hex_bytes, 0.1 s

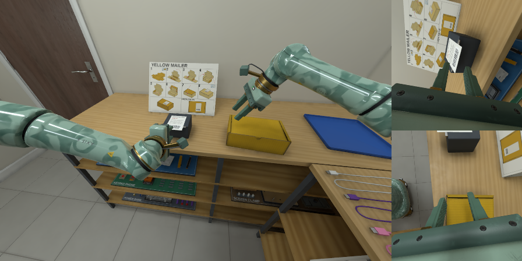R 160 249 445, -45 86 23, 3 -24 97, 44. L -101 315 399, 13 34 93, -4 94 -34, 30. Base. Head 0 37. Camera 415, 0 60 80, 100 0 0

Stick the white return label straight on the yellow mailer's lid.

8008008008008008009A27FE81B81F800800800B9A800800800800800
